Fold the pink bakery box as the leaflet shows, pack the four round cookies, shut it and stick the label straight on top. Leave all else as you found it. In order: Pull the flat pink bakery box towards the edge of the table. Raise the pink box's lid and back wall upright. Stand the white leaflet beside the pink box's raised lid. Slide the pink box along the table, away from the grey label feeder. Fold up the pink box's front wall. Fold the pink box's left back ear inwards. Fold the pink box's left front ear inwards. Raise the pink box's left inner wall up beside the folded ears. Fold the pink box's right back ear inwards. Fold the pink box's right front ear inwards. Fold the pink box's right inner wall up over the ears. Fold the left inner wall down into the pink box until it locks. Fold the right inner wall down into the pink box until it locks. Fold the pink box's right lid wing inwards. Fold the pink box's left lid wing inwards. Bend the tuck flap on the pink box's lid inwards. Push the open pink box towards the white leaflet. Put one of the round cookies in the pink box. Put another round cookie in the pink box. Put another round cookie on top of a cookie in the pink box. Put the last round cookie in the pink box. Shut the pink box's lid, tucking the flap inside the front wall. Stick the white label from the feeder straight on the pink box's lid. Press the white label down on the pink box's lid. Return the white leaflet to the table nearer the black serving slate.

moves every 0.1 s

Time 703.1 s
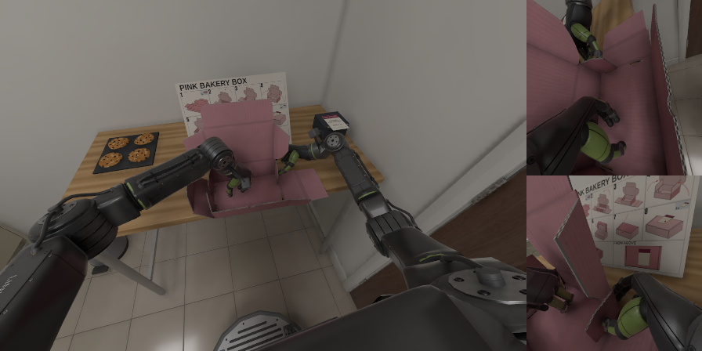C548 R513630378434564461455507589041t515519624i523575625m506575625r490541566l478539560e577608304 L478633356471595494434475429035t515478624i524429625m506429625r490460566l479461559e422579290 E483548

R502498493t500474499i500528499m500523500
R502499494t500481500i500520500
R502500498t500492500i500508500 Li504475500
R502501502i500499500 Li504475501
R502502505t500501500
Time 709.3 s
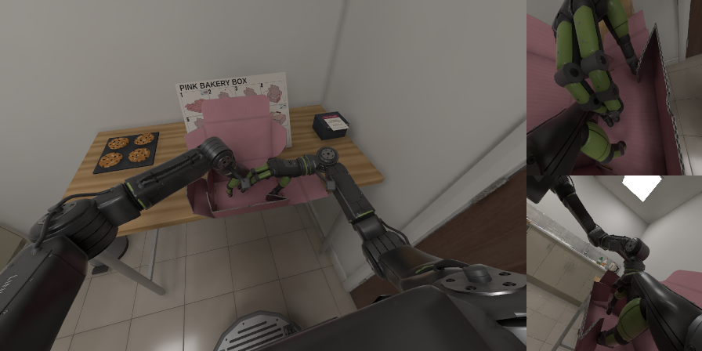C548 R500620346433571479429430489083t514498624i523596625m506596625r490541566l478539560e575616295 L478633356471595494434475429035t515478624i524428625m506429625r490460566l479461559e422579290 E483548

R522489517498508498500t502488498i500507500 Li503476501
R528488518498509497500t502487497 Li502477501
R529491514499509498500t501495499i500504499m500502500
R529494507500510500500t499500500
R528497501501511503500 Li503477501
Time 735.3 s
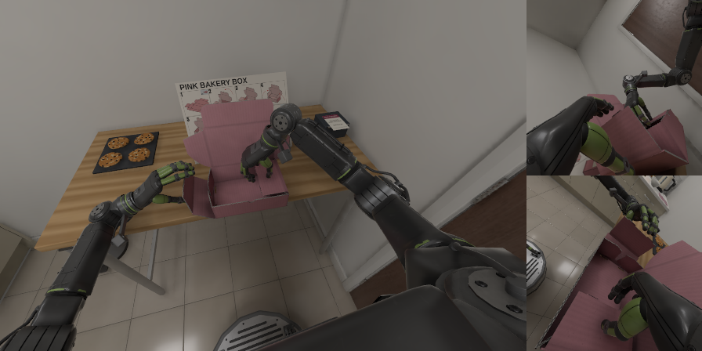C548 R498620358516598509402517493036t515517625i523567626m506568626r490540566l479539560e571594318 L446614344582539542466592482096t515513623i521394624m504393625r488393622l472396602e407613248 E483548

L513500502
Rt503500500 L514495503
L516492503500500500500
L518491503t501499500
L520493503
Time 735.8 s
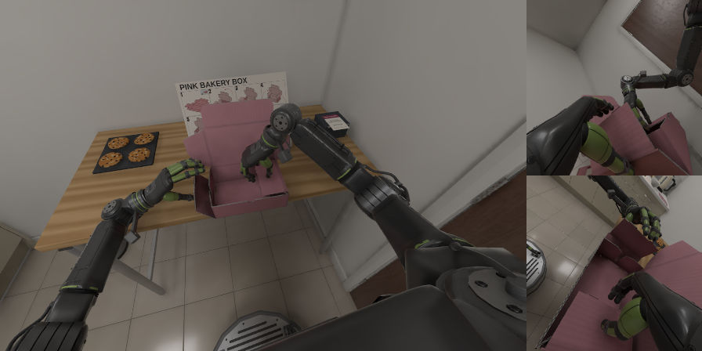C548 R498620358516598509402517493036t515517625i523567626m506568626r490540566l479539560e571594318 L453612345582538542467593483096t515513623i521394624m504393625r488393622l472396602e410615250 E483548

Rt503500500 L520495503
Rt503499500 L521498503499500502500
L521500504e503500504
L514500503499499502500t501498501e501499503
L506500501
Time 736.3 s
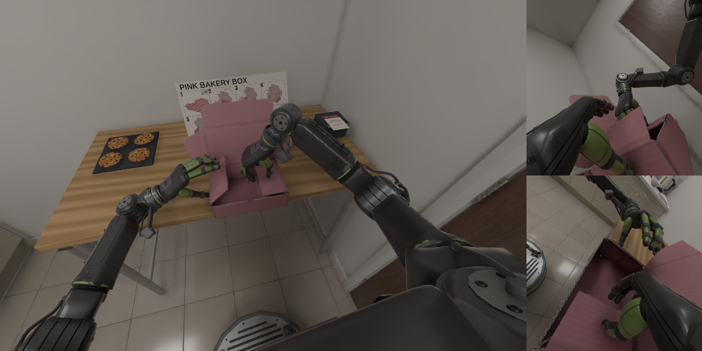C548 R498620358516598509402517493036t515517624i523567626m506568626r490540566l479539560e571594318 L463611348581541542464591481096t515513623i521394624m504393625r488393622l472396602e412615251 E483548

L502500499500500500500
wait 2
L502499500t501499500
hold
Rt503500501 Lt501498500
hold
Lt501497500
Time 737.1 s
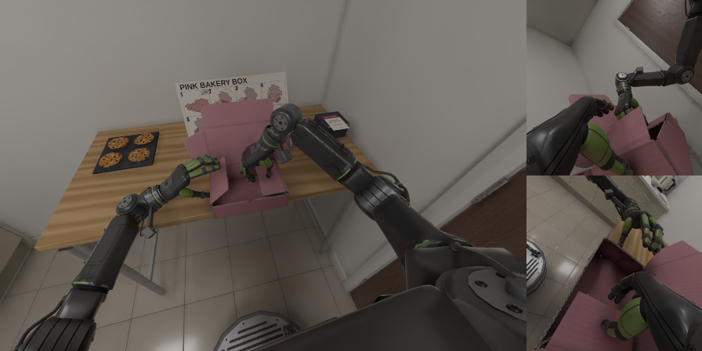C548 R498620358516598509402517493037t515516625i523567626m506568626r490540566l479539560e571594318 L463611348581541542464591481096t515511623i521394624m504393625r488393622l472396602e412615251 E483548

Rt503501500
Lt501497500
Lt501496501
hold
hold
Rt502501500
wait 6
L502501500500501501500t500487503i500510501m500505500r500505500l500503502
Rt502502501 L502502501499502502500t500487502
L502503503499503503500t500489502i500508501m500505500l500503502
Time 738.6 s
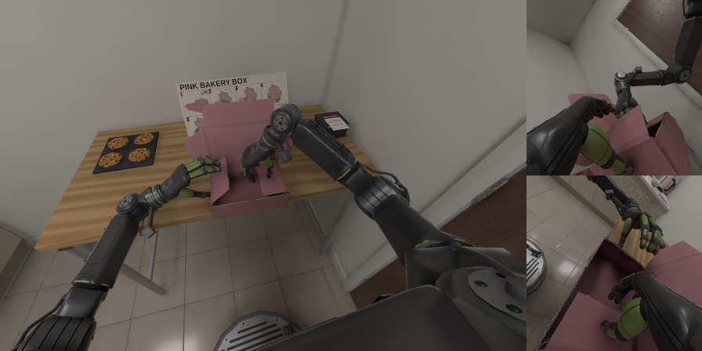C548 R498620358516598509402517493038t515515625i523567626m506568626r490540566l479539560e571594318 L463612348581542541462591481091t515506624i521403625m504397625r488397622l472398603e412615252 E483548

Rt502504500 L501502503499503503500i500506500m500505500r500504500l500504502
L501502503499501503500t500493500i500506500m500505500r500504500
Rt502505500 L501503503500499504500i500505500m500505500r500505500l500503501
L503504503499499508500t499494500i500506500m500505500r500505500l500501501
L505504503498499513500t499493500i500506500m500505500r500505500
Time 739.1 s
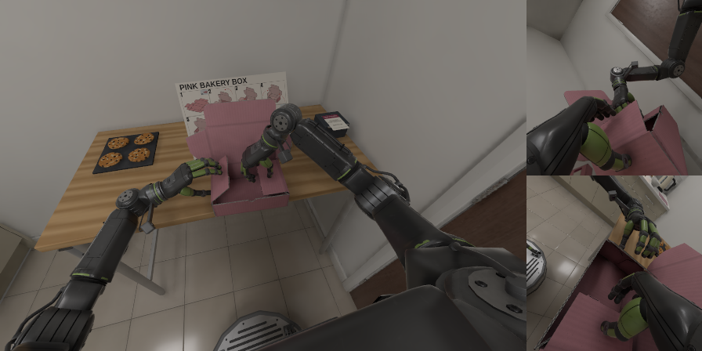C548 R498620358516598509402517493038t514515625i523567626m506568626r490540566l479539560e571594318 L463615349577551538454586480077t516499624i521411625m504404625r488403622l472402606e410612255 E483548

Rt503506500 L506504504498498516500t499493500i500506500m500505500r500505500l501509504
L506504504498498517500t500498500i500506500m500505500r500505500l500501501
L506504504498499517500i500506500m500505500r500505500l500502501
L505505503498499517500i500505500m500505500r500505500l500505501e486482509
Rt503506499 L504505502498499517500i500505500m500505500r500505500l500505502
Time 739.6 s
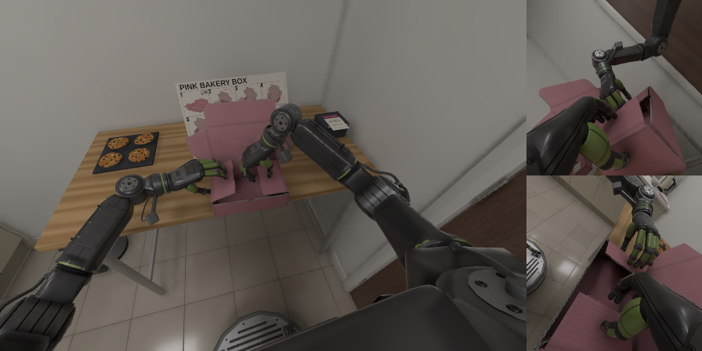C548 R498620358516598509402517493037t514515625i523567626m506568626r490540566l479539560e571594318 L465618352556574537430567474066t515496624i521419625m504412625r488411622l472407608e403605258 E483548

Rt503506499 L502505502499499518500i500505500m500505500r499505500
L502506502500500518500i500505500m500505500r499505500l500506500
L502505502500500517500i500505500m500505500r500505500l500504500
Rt503506500 L502505501500501517500i500499500m500505500r500505500l500503500
L501505501500501518500i500499500m500505500r500505500l500504500
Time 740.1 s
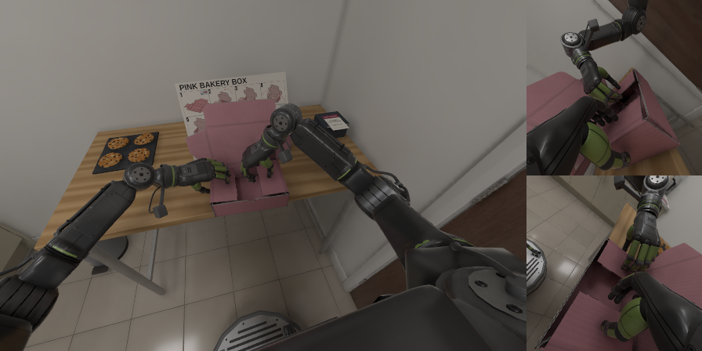C548 R498620358516598509402517493037t515515625i523567626m506568626r490540566l479539560e571594318 L465622353529588537412540473059t515496624i521423625m504420625r487419622l472415609e399596264 E483548

Rt503507500 L501506501501501518500m500505500r500505500
L500506502502501517500m500505500r500505500
L499508501503502515500m500505500r500505500l500503500
L499509501505502513500t500490501i500504500m500501500r500504500l500506500
L498508500506500511500t500489501
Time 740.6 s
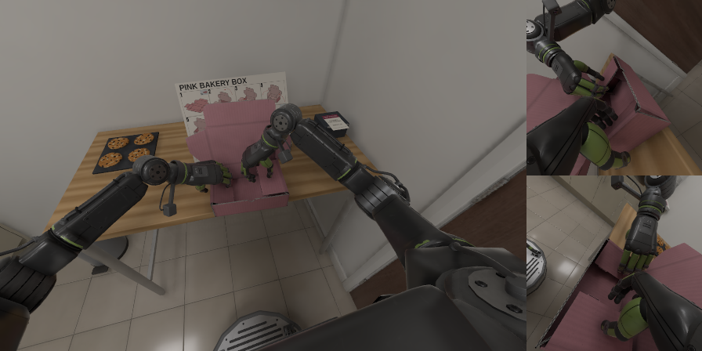C548 R498620358516598509402517493037t515516625i523567626m506568626r490540566l479539560e570594318 L464626354503591541404513477055t515494624i521422625m504426625r487426622l472422610e399590268 E483548

L497507500507500508500t500491500
L496507500507500505500t500493499i500505499m500503499r500504500l500504500
L496506499508500503500t500494499i500506499m500505499r500505500l500505500
L496505499508500502500i500507500m500505500
L496504499508500502500t500496500m500504500r500504500l500504500
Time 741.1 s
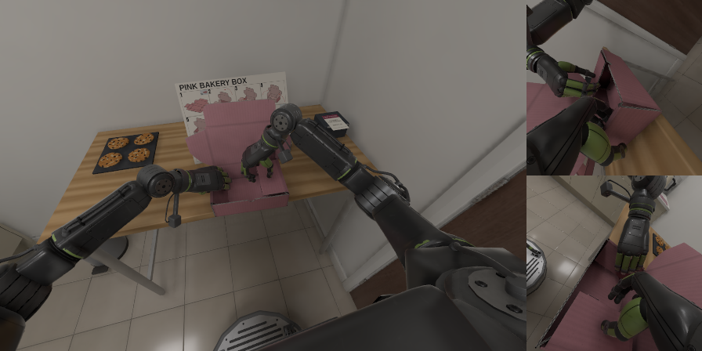C548 R498620358516598509402517493037t515516625i523567626m506568626r490540566l479539560e570594318 L462629355494585553403507478039t515481624i521426625m504429625r487432622l472430610e397592265 E483548

L495503499509500501500t500497500i500506500m500503500r500503500l500503500
L495501499509499500500t500495500i499506499m500504500r500504500l500504500
L494500499509499499500t500494499i499507499m500505500r500503500l500504500
L494499500509499498500t500493499i499508499m500505500
L495499500507499498500t500493499i500508499m500506499l501503500
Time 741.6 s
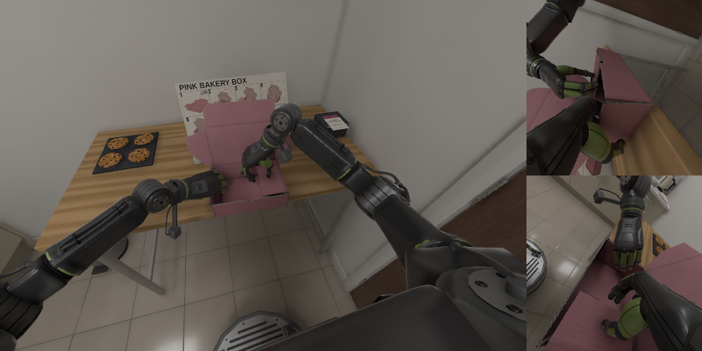C548 R498620358516598509402517493035t515517625i523567626m506568626r490540566l479539560e570594318 L460630355494575566403511479027t516474623i521432625m504433625r487435622l472435610e395596259 E483548

L495498500506499498500t500493499i500508499m500506499r500503499l501503500
Lt500493498i500509498m500507498l500503500
Lt500493498i500510498m500507498l500504500
Rt503501500 Lt501492498i500510498m500507498
Rt503500500 Lt501491498i499510498m500507498r500502500
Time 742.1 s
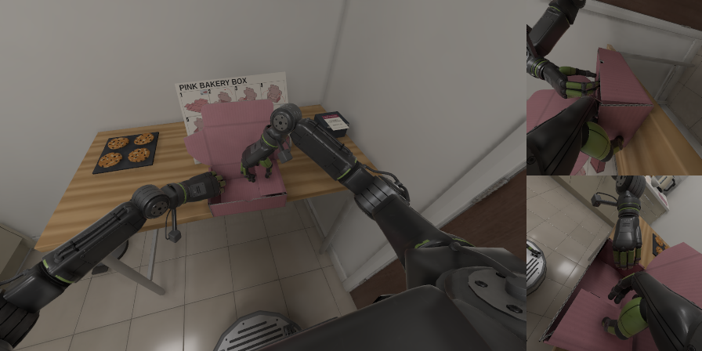C548 R498620358516598509402517493032t515521624i523567626m506568626r490540566l479539560e570594318 L459630355495572570403514479017t516469622i521436625m504437625r487437621l472440610e394597257 E483548

Rt503499500 Lt501489497i499511497m500507498l500502500
Rt502498500 Lt501487497i499512497m500508498
Lt501486496i499513496m500509497r500503499l500502500
Rt502497501 Lt501485495l501503499
Lt501484495i499513496
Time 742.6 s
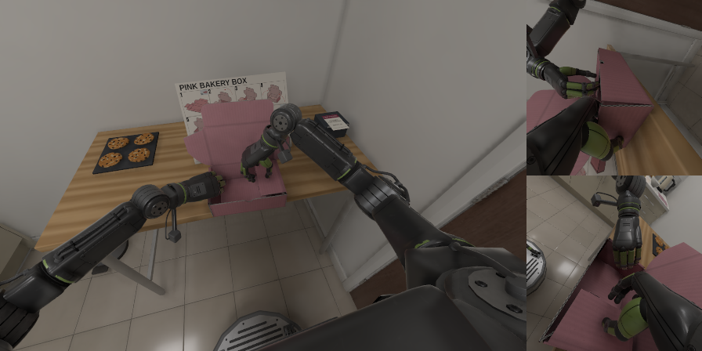C548 R498620358516598509402516493033t515520624i523567626m506568626r490540566l479539560e570594318 L459630355495572570403514479016t515468623i521437626m504438626r487438621l472441610e394597257 E483548

Rt502496501 Lt502483494i500514496m501509497
Lt502482493i500514495r501503499
Rt502495501
Lt502480493i499515495m500510496
Lt502479492i499516495
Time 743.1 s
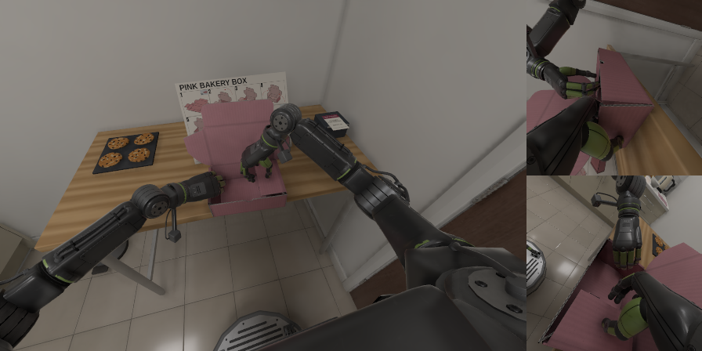C548 R498620358516598509402516493033t515519624i523567626m506568626r490540566l479539560e570594318 L459630355495572570403514479015t516468623i521437625m504438626r488439621l472442609e394597257 E483548

hold
Rt503495500 L498502501t502478491i499516494m501510496
L498508502t501483494i499513495m501509496
Rt503494500 L498512502t501487496i499510496m500507497r500501500l500501500
L497515502t501490498i499508498m500506498
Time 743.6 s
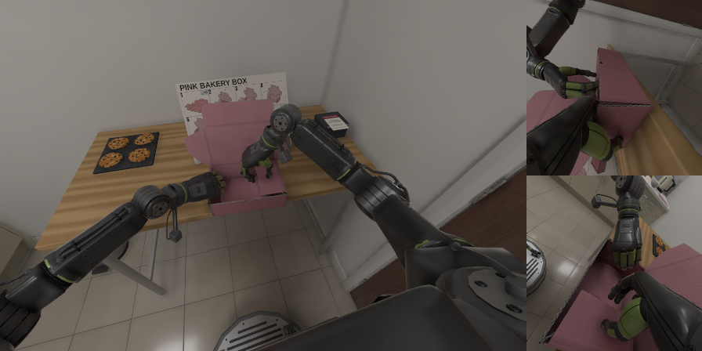C548 R498620359516598509402516493036t515516624i523567626m506568626r490540566l479539560e570594319 L459630356495570571403515479015t515468623i521438625m504439625r488439621l472442609e395597258 E483548

L497519502t501492498
Rt503498501 L497521502t502493498i500507498
Rt503499501 L497520501t503494498i500507498m500505498
Rt502500501 L496520500t503494499
Rt502501501 L495520500t503494499i500506499m500505499
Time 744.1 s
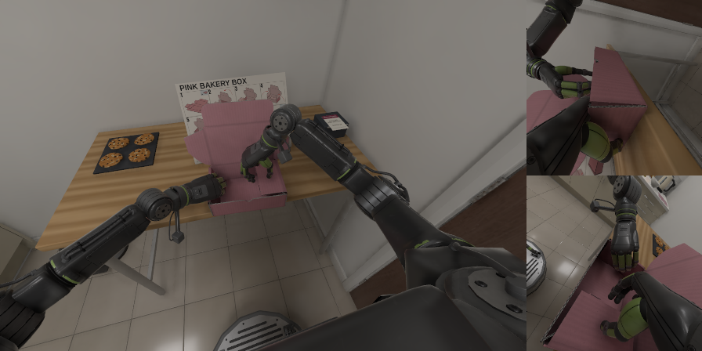C548 R498620359516598509402516493037t515515625i523567626m506568626r490540566l479539560e570594319 L460633357496570571403516479018t512471623i521438625m504439625r488439622l472441610e395598258 E483548

Rt502501500
L495515500t503494499
L495508500i500506498
L495505500
hold
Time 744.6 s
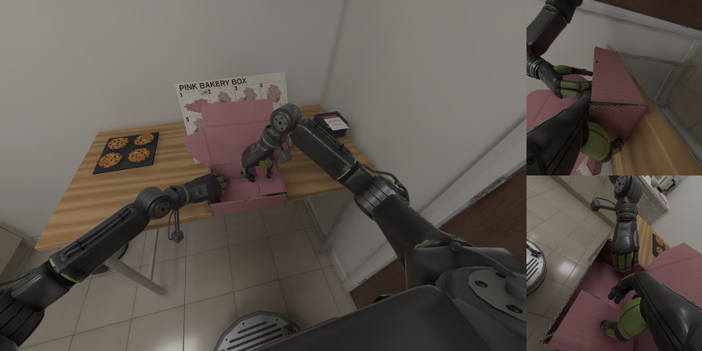C548 R498620359516598508402517493037t516515624i523567626m506568626r490540566l479539560e570594319 L460633356496571570403514479019t513472623i521438626m504438626r488439622l472442610e395598258 E483548

Rt500501501
Lt503495499i500505498
Rt500502500
hold
Rt500501500
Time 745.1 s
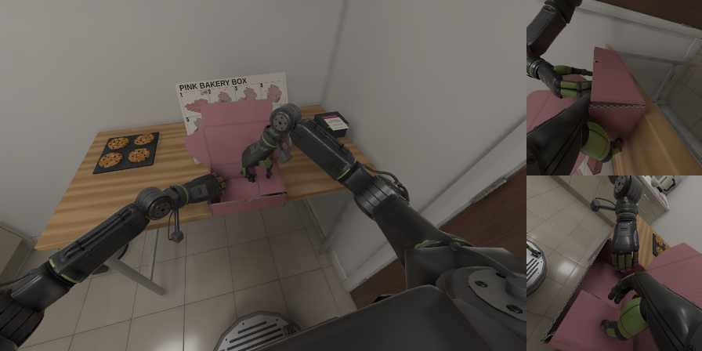C548 R498620359516598508402517493036t516516625i523567626m506568626r490540566l479539560e570594319 L459633357495571570403514479019t513472623i521437625m504438626r488439622l472442610e395598258 E483548

hold
hold
Rt499501500
hold
hold
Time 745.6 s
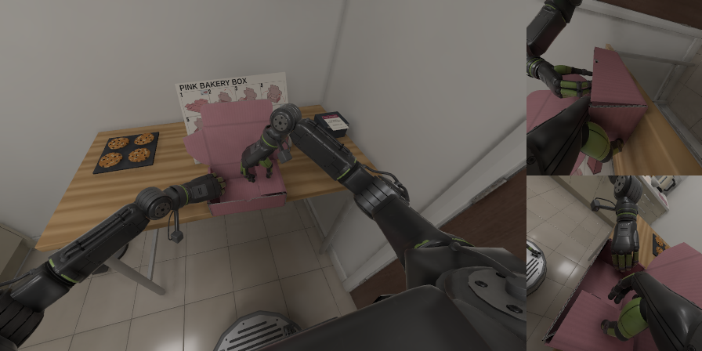C548 R498620359516598508402517493036t515517625i523567626m506568626r490540566l479539560e570594319 L459633357495571570403514479019t513472623i521438625m504439626r488439622l472442610e395598258 E483548

hold
hold
hold
hold
Rt501500500 Lt502494499i500505499m500504498
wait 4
Rt502500501
hold
hold
